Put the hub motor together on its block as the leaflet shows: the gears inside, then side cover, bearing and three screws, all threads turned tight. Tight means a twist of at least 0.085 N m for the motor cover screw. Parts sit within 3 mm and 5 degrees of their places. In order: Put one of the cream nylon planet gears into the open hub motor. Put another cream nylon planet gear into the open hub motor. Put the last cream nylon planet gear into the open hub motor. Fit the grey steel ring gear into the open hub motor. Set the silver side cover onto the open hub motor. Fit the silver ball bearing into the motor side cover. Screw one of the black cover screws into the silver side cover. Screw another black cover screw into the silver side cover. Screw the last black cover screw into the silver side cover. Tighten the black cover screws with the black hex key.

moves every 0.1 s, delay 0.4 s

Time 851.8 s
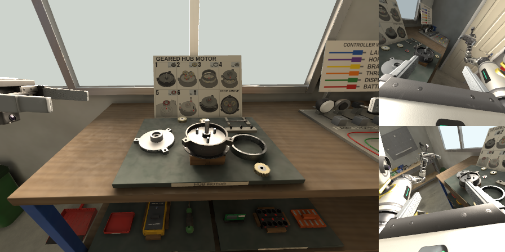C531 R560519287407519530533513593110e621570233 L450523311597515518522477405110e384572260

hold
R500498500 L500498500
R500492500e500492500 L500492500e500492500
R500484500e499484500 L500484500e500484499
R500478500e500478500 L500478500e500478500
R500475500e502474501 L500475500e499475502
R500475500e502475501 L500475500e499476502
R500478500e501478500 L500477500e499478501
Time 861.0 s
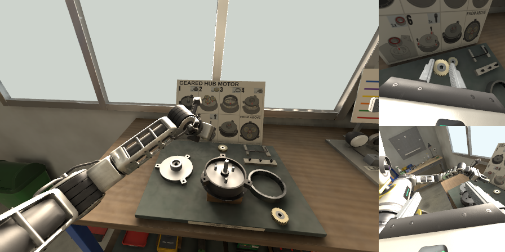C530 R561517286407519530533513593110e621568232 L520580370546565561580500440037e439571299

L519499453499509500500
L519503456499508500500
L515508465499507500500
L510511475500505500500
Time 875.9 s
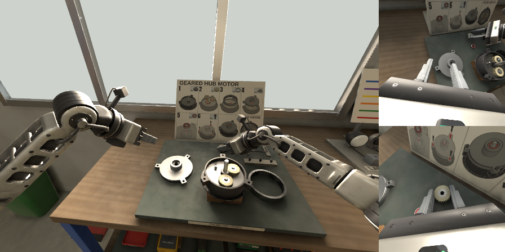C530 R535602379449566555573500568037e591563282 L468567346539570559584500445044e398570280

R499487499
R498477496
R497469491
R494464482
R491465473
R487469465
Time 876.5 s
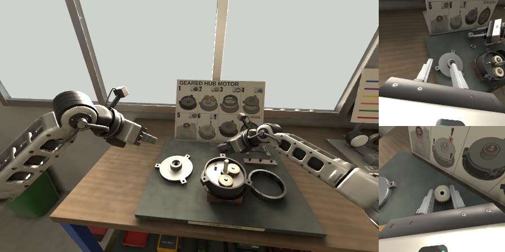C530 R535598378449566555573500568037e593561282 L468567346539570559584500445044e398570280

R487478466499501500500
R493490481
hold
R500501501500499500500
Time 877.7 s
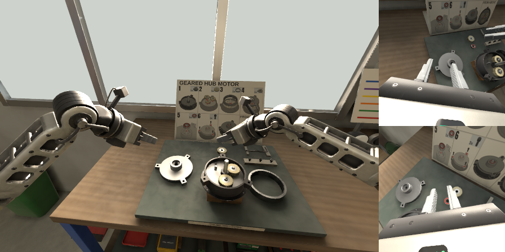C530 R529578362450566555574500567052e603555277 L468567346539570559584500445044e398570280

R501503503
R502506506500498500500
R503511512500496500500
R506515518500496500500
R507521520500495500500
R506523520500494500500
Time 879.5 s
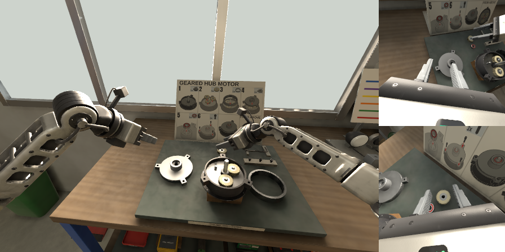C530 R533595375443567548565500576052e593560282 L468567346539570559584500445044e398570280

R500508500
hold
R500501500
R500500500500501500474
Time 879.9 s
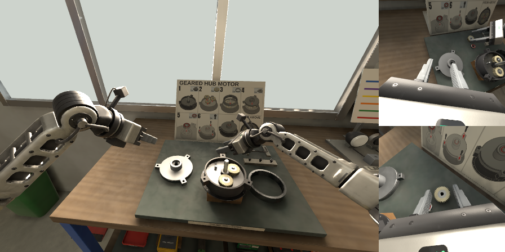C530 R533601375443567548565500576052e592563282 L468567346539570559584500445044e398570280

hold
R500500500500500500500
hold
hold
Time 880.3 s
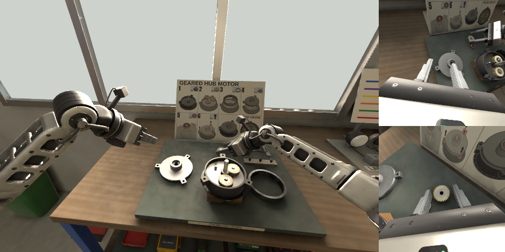C530 R533601374444567548565500576038e592563281 L468567346539570559584500445044e398570280

hold
R500495500
R500489500
R499480497500501500500
R498472493
R496467487500502500500
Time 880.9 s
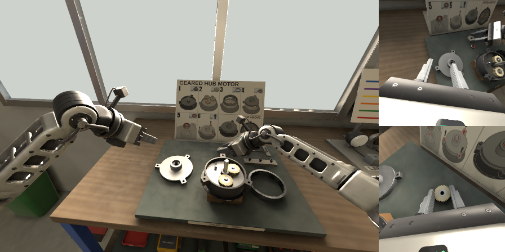C530 R533601374444567548565500576036e593563281 L468567346539570559584500445044e398570280

R492467479500502500500
R489471471500503500500
R487475465500503500500
R486480460500503500500
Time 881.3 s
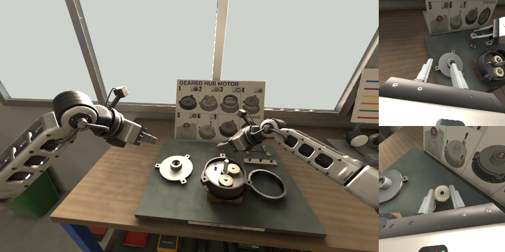C530 R533591372444567549566500575036e597559281 L468567346539570559584500445044e398570280

R485486457499504500500
R484493457499504500500
R484498459500503500500
R487504466500503501500
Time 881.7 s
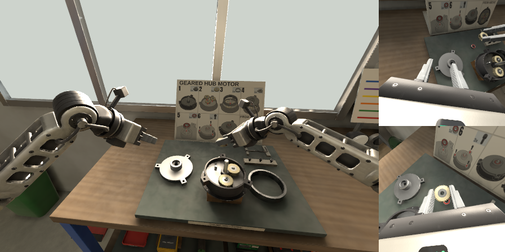C530 R527578356447567553570499571036e605555276 L468567346539570559583500445044e398570280

R491507474
R495508485499501500500
R497508494
R498505498
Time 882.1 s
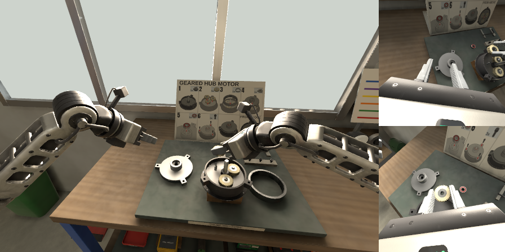C530 R521576340450567555574499568036e608556272 L468567346539570559583500445044e398570280

hold
hold
hold
hold
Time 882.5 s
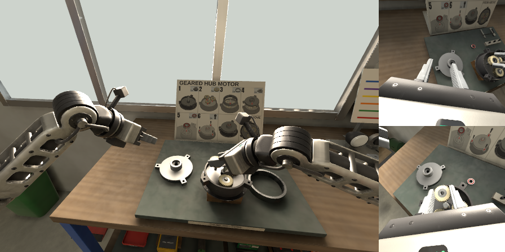C530 R519579334451567556575500566036e608558271 L468567346539570559584500445044e398570280

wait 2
R501501500
R501502500
R501504499
R501505499
R500505500
R500506500
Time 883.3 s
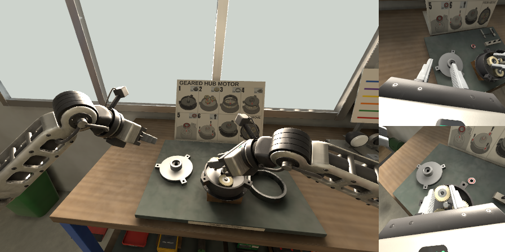C530 R519580334451567556575500566036e608558270 L468567346539570559584500445044e398570280

R500507500
R500505501
R500505500
R500506500
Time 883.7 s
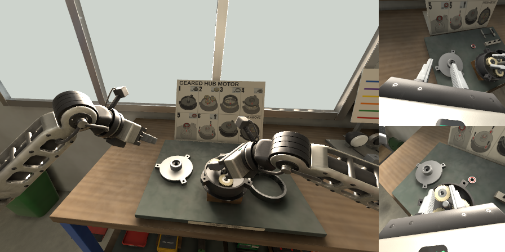C530 R519582334451567555575500566036e609559270 L468567346539570559584500445044e398570280

R500504500500500500510
R500502500500500500508
hold
hold
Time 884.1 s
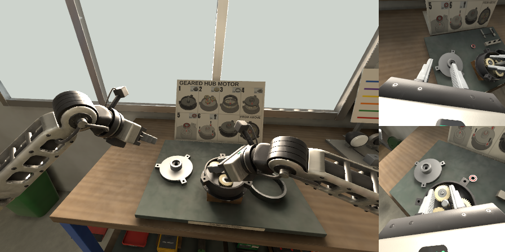C530 R519585334451567556575500566036e609560269 L468567346539570559584500445044e398570280

hold
hold
hold
hold
hold
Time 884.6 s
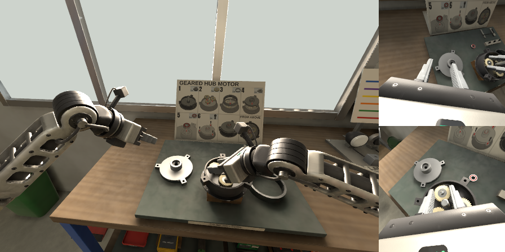C530 R519585334451567556575500566039e609560269 L468567346539570559584500445044e398570280

hold
R500495500
R500488500
R502480500500502500500
R505474500500503500500e502484505
R511473500500505500500
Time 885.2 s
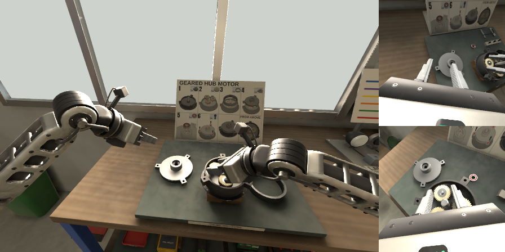C530 R519584334451567556575500566044e608560269 L468567346539570559584500445044e398570280

R519475500499506499500
R527480500499508499500
R534486500499510500478
R542494500499512500500
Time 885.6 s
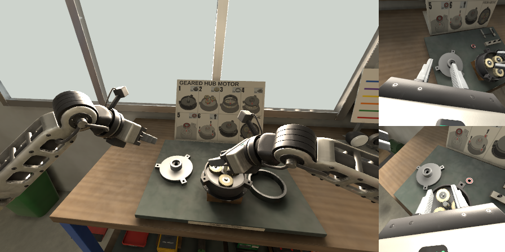C530 R522574334454567558578500563044e610554270 L468567346539570559584500445044e398570280

R547502500499513499500
R548510500499513499500
R548517500499513499500
R546524500498513499500
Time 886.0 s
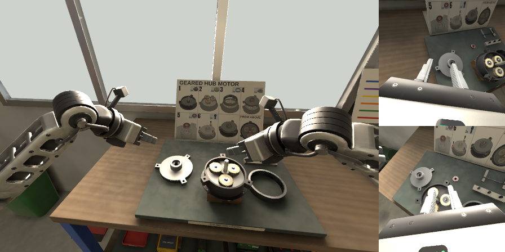C530 R537568334463568563586500550022e617550263 L468567346539570559583500445044e398570280

R542528500498513499500
R537532500499512500500
R531533499499510500500
R524528499499507500500
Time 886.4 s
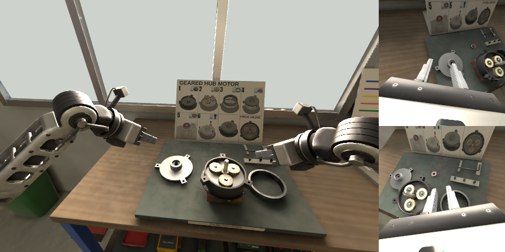C530 R558575334477570568595500532022e624549250 L468567346539570559583500445044e398570280

R516521500500505500500
R509514500500503499500
R505508500499502499500e500498501
R502503500
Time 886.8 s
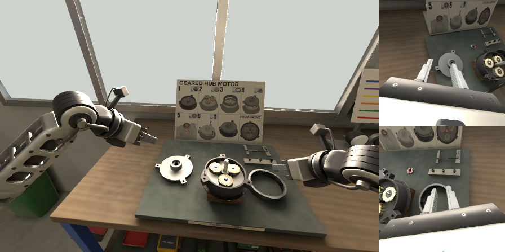C530 R572588334488571569598500517022e626549241 L468567346539570559584500445044e398570280

hold
hold
R501503499
R502508499
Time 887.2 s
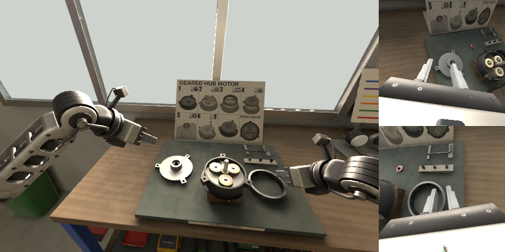C530 R575592334491572569599500514022e626549241 L468567346539570559584500445044e398570280

R503513499500500501500
R502516499
R501514499
R500509500
R500504500
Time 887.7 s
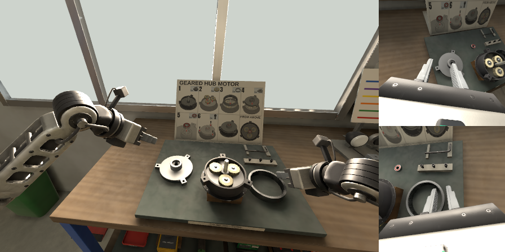C530 R575595333490572569599500514022e626550240 L468567346539570559584500445044e398570280

hold
hold
R500500500500500500478
hold
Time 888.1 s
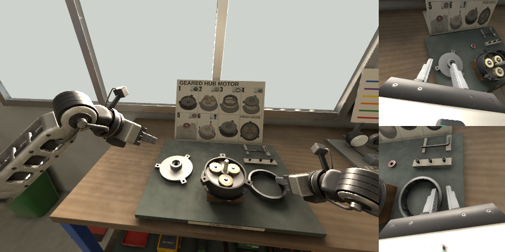C530 R576600333490572569599500514022e626551239 L468567346539570559584500445044e398570280

hold
hold
hold
hold
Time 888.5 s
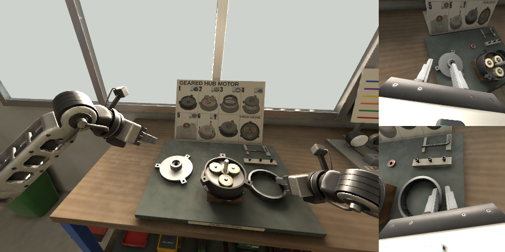C530 R576600333490572569599500514006e626551239 L468567346539570559584500445044e398570280

R500495500
R500488500
R498475500
R495465500
R489458500
R482455500
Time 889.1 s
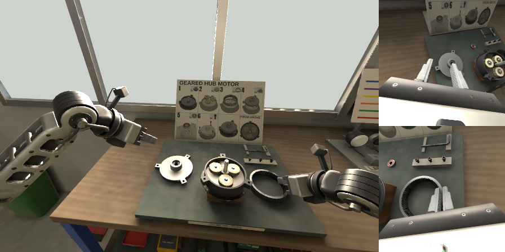C530 R576599333490572569599500514006e626550239 L468567346539570559584500445044e398570280

R474456499
R468460499e491496530
R464469500501499501500
R461478500
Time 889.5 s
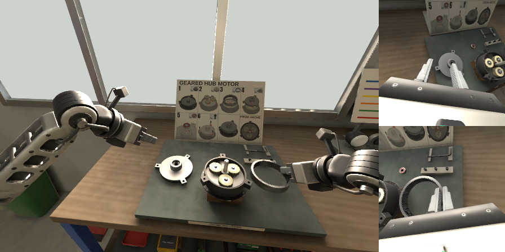C530 R571581333490572569599500514006e626548243 L468567346539570559584500445044e398570280

R462488499
R464497499
R470507499
R476514499
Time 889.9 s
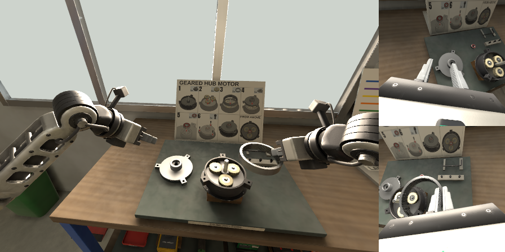C530 R556567333489571569599500515006e620547258 L468567346539570559584500445044e398570280

R483520499
R489522499500499501500
R495518499
R498510500
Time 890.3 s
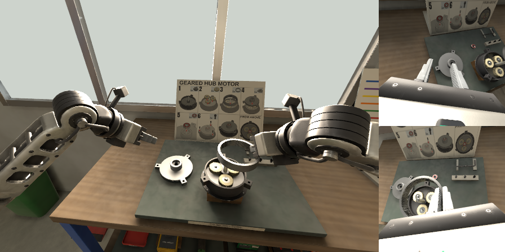C530 R543568332490571569599500515006e612551269 L468567346539570559584500445044e398570280

R499504500
hold
hold
hold
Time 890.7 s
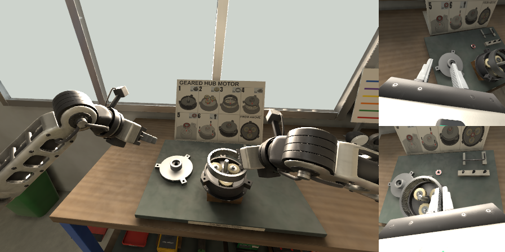C530 R539577332489571569599500515006e611555269 L468567346539570559584500445044e398570280

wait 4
R500501499500500500500
R500502498
R500503499
R500504500
R500504500
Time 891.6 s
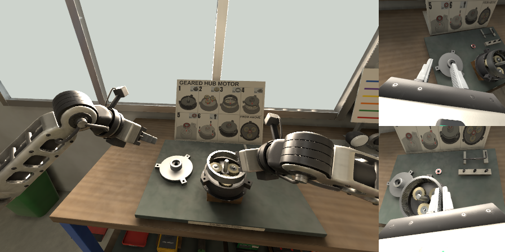C530 R539578332489571569599500516006e611555269 L468567346539570559584500445044e398570280

R500504499
R500504499
R500504500
R500504500
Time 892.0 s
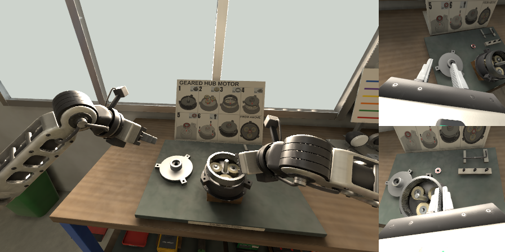C530 R539580332489571569599500516006e611556268 L468567346539570559584500445044e398570280

R500503500500500500510
R500501500500500500508
hold
R500500499500500500500
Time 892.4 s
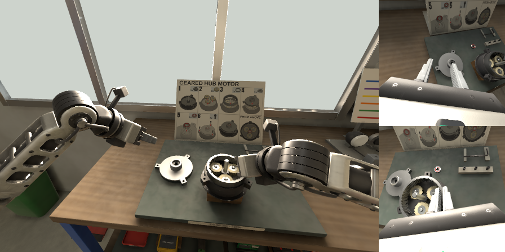C530 R539582332489571569599500516006e611557268 L468567346539570559584500445044e398570280

hold
R500501500
hold
hold
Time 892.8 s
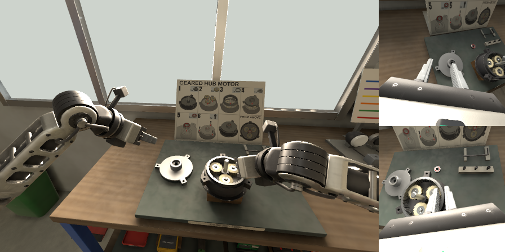C530 R539582332489571569599500516014e611557268 L468567346539570559584500445044e398570280

hold
R500494500 L497497503500499500500
R499488500 L494493507500498500500
R496482501500501500500 L489488514500497500500
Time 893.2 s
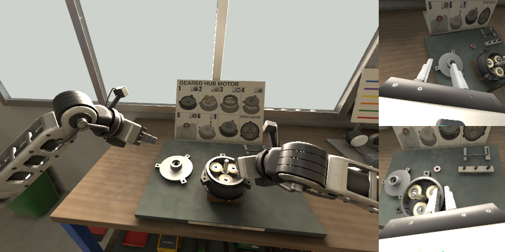C530 R539582332489571569599500516014e611558268 L468567346539570559584500445044e398570280

R492479503500502500500e491490515 L485484519500496500500
R483481506501503500500e483491522 L484483519500496500500
R474485510501504500500 L486485516500496501500
R464492514501506500500 L490490511
